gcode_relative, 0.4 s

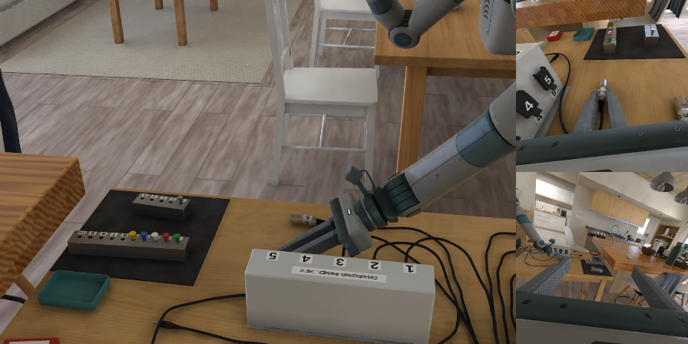R 566 -104 377, 32 95 -7, 94 -31 14, 128. L 526 673 17, 84 20 -50, 23 -97 0, 19. Camera 372 1613 761, 18 -85 -50, -98 -19 -3

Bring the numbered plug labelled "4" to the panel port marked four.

T2 G91 G1 X0.5 Y0.0 Z-0.6 A0.0 B0.0 C0.0 S0.4
